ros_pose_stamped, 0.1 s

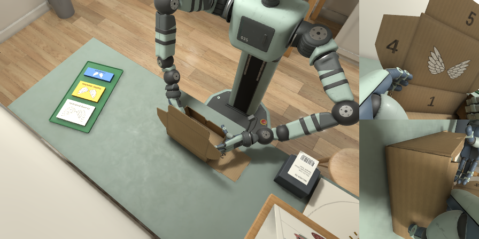R 559 -120 891, 71 -10 -70, 7 100 -6, 13, tips 12 41 101, 17 68 105, 3 65 105, -10 63 102. L 527 70 925, 8 -96 -28, -99 -4 -14, 81, tips 12 28 92, 18 -104 95, 4 -105 96, -11 -105 93. Base. Camera 952 234 1878, -38 -30 -88, -58 82 -3
right_pose: {position: {x: 0.5592, y: -0.1202, z: 0.8905}, orientation: {x: 0.021, y: 0.921, z: -0.044, w: 0.386}}
right_gripper: {position: 0.0129}
right_thumb: {thumb_x: 0.0120, thumb_y: 0.0411, thumb_z: 0.1015}
right_index: {index_x: 0.0174, index_y: 0.0684, index_z: 0.1055}
right_middle: {middle_x: 0.0032, middle_y: 0.0647, middle_z: 0.1047}
right_ring: {ring_x: -0.0103, ring_y: 0.0625, ring_z: 0.1015}
left_pose: {position: {x: 0.5269, y: 0.0704, z: 0.9250}, orientation: {x: 0.546, y: -0.583, z: 0.472, w: 0.373}}
left_gripper: {position: 0.0806}
left_thumb: {thumb_x: 0.0120, thumb_y: 0.0277, thumb_z: 0.0924}
left_index: {index_x: 0.0178, index_y: -0.1044, index_z: 0.0946}
left_middle: {middle_x: 0.0037, middle_y: -0.1048, middle_z: 0.0958}
left_ring: {ring_x: -0.0106, ring_y: -0.1048, ring_z: 0.0926}
base: {forward: 0.0000, left: 0.0000, turn_left: 0.000}

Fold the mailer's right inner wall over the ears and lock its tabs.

right_pose: {position: {x: 0.5599, y: -0.1214, z: 0.8802}, orientation: {x: 0.021, y: 0.923, z: -0.045, w: 0.383}}
right_gripper: {position: 0.0003}
right_thumb: {thumb_x: 0.0178, thumb_y: 0.0675, thumb_z: 0.0840}
right_index: {index_x: 0.0175, index_y: 0.0495, index_z: 0.1025}
right_middle: {middle_x: 0.0034, middle_y: 0.0526, middle_z: 0.1018}
right_ring: {ring_x: -0.0103, ring_y: 0.0585, ring_z: 0.1015}
left_pose: {position: {x: 0.5260, y: 0.0711, z: 0.9087}, orientation: {x: 0.549, y: -0.579, z: 0.466, w: 0.381}}
left_thumb: {thumb_x: -0.0003, thumb_y: 0.0261, thumb_z: 0.0920}
left_index: {index_x: 0.0178, index_y: -0.1037, index_z: 0.0948}
left_middle: {middle_x: 0.0037, middle_y: -0.1049, middle_z: 0.0953}
left_ring: {ring_x: -0.0215, ring_y: -0.1030, ring_z: 0.0931}
base: {forward: 0.0000, left: 0.0001, turn_left: 0.000}
